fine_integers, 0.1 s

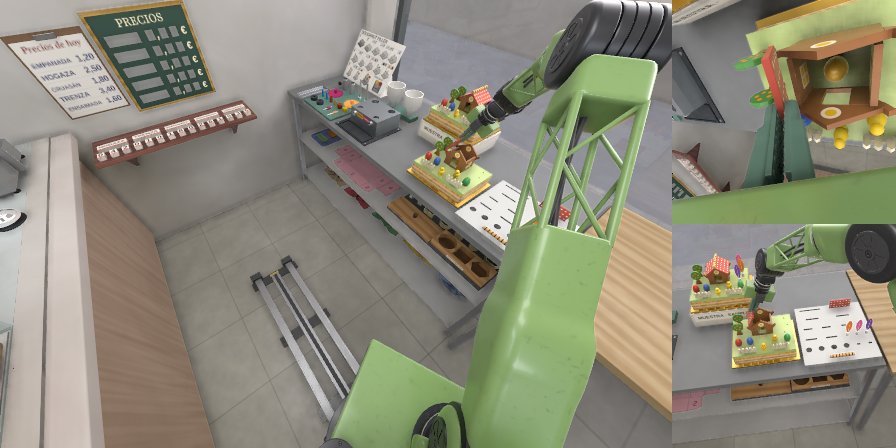R 1068 202 157, 19 38 -91, -40 -81 -43, 4. Camera 6 230 760, 54 29 -79, 47 -88 0
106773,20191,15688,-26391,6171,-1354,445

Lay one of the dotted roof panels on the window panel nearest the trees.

106822,20104,15388,-26392,6163,-1357,150
